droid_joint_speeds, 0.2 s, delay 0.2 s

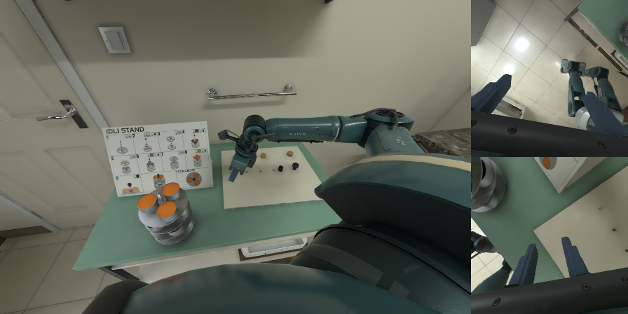R joints 69 70 -79 119 -103 69 10, 424 -263 170, 22 19 -96, 64 -77 0, 37. L joints 22 135 0 107 138 -100 12, 277 401 502, 0 0 -100, 0 -100 0, 110. Torso joints 420. Base. Head -34 41. Camera 99 -48 596, 62 -42 -66, -56 -83 0

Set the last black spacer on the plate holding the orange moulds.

[-0.36, 0.54, -0.06, -0.50, 0.85, -0.87, -1.38, 0.66, 0.00, 0.00, 0.00, 0.00, 0.00, 0.00, 0.00, 0.00, 0.000, 0.000, 0.000, 0.00, 0.00, 0.00]
